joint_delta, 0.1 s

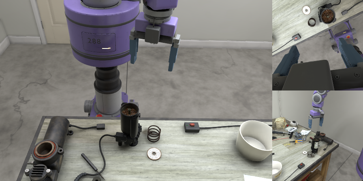R joints -22 12 -2 20 2 20 38, 532 217 321, 2 -2 -100, -25 -97 1, 94. Torso joints 189. Camera 1060 181 677, -75 -1 -66, -3 100 3

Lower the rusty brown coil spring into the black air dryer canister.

R509512476508525476598500
